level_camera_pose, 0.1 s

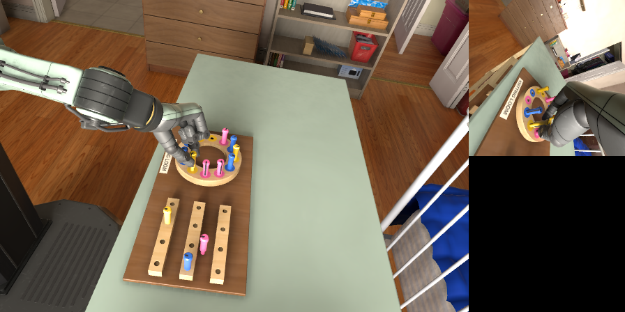R -28 505 502, 44 89 -11, 36 -7 93, 3, tips 19 40 149, 22 70 151, 8 54 76, -13 51 68. Camera 582, 9 70 71, 99 -13 0
R493626376544589489536493593003t500500500i500500500m500500500r500500500

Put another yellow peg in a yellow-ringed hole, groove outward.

R493626375544589489537493593011t501493500i499509499m500499503r500499503
